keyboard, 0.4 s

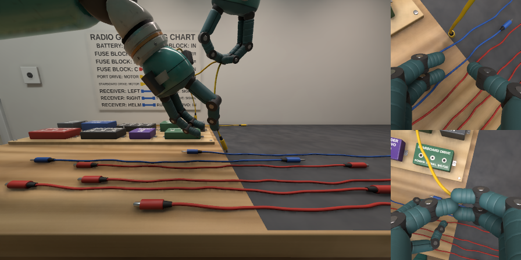R 58 -85 324, -14 91 39, 96 4 27, 0, tips 0 -6 129, 12 3 130, -12 4 131. L 18 49 258, 55 79 27, 70 -27 -66, 26, tips 0 22 146, 12 -21 146, -12 -21 147. Base. Head 0 13. Camera 124, 0 22 98, 100 0 0

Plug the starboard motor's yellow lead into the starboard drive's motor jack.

L> d15 f18 w13 k1 e7 l3 x1
